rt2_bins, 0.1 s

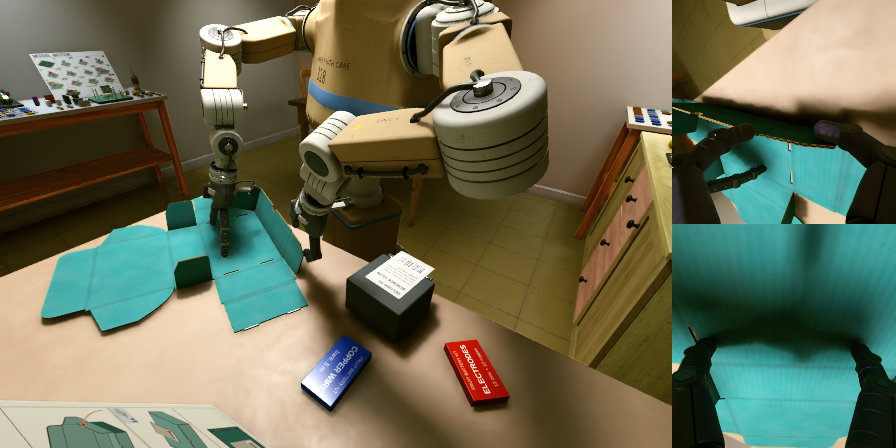R 415 -17 16, 25 -1 -97, 3 100 0, 126, tips 0 -75 146, 0 75 146. L 268 157 62, 1 -51 -86, 5 86 -51, 53, tips 0 35 134, 0 -35 134. Base. Camera 485 678 465, -43 -72 -54, -87 50 2

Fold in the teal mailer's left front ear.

0 128 128 128 128 128 128 15 128 129 129 128 127 129 140 128 132 128 128 128 146 128 128 128 128 128 128 128 128 128
